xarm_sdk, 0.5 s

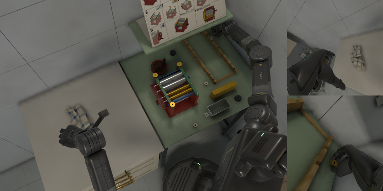R 329 -845 19, -17 -22 -96, 80 -60 0, 17, tips 16 31 123, 23 62 125, 5 64 125, -10 40 63, -21 40 57. L 596 152 387, 0 0 -100, -100 0 0, 96, tips 15 12 123, 21 -106 124, 4 -106 125, -13 -107 122, -28 -104 102. Base. Camera 241 254 1329, 22 -36 -91, -89 -45 -3
right.set_servo_cartesian([328.7, -845.2, 18.7, -179.7, 16.3, 53.1])
right.set_gripper_position(148)
right.move_thumb(15.8, 31.4, 123.3)
right.move_index(22.9, 62.4, 124.7)
right.move_middle(5.3, 63.8, 124.7)
right.move_ring(-10.0, 40.5, 63.1)
right.move_little(-21.0, 39.8, 57.0)
left.set_servo_cartesian([595.8, 151.6, 387.2, 179.9, 0.1, -90.0])
left.set_gripper_position(850)
left.move_thumb(15.1, 12.0, 123.1)
left.move_index(21.1, -105.7, 124.2)
left.move_middle(4.0, -106.2, 125.3)
left.move_ring(-12.5, -106.9, 121.5)
left.move_little(-28.1, -104.4, 102.2)
base.move(0.0, 0.0, 0.0)

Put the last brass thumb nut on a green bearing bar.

right.set_servo_cartesian([328.7, -845.5, 28.2, -179.7, 16.3, 53.1])
right.set_gripper_position(29)
right.move_thumb(15.5, 39.7, 121.7)
right.move_index(23.0, 57.6, 124.0)
right.move_middle(6.3, 58.5, 123.0)
right.move_ring(-9.9, 41.4, 57.7)
right.move_little(-21.3, 41.0, 53.0)
left.set_servo_cartesian([595.9, 151.7, 387.1, 179.9, 0.0, -90.0])
left.move_thumb(15.0, 11.9, 123.1)
